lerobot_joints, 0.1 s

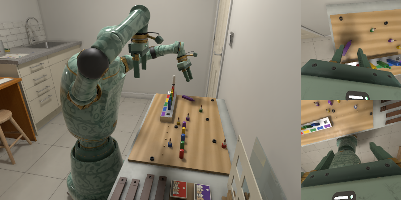R joints 157 39 -87 106 -96 141 -158, 378 -164 341, 0 0 -100, 0 -100 0, 110. L joints 120 61 -83 110 119 -99 -119, 585 277 165, 40 -14 -90, -33 -94 0, 42. Torso joints 160. Base. Camera 587 -947 590, -19 88 -43, 98 21 -1
{"right_j1.pos": 157.3, "right_j2.pos": 39.4, "right_j3.pos": -87.3, "right_j4.pos": 106.2, "right_j5.pos": -95.8, "right_j6.pos": 140.6, "right_j7.pos": -157.8, "right_grip.pos": 100, "left_j1.pos": 120.1, "left_j2.pos": 61.1, "left_j3.pos": -83.3, "left_j4.pos": 109.6, "left_j5.pos": 119.4, "left_j6.pos": -99.1, "left_j7.pos": -119.5, "left_grip.pos": 39, "t1.pos": 160.3, "forward.pos": 0.0, "left.pos": 0.0, "turn_left.pos": 0.0}

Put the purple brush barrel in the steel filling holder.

{"right_j1.pos": 157.4, "right_j2.pos": 39.6, "right_j3.pos": -87.2, "right_j4.pos": 106.4, "right_j5.pos": -95.8, "right_j6.pos": 140.6, "right_j7.pos": -157.9, "right_grip.pos": 100, "left_j1.pos": 120.2, "left_j2.pos": 61.1, "left_j3.pos": -83.3, "left_j4.pos": 109.7, "left_j5.pos": 119.4, "left_j6.pos": -99.2, "left_j7.pos": -119.3, "left_grip.pos": 39, "t1.pos": 160.4, "forward.pos": 11.8, "left.pos": 12.5, "turn_left.pos": -0.1}
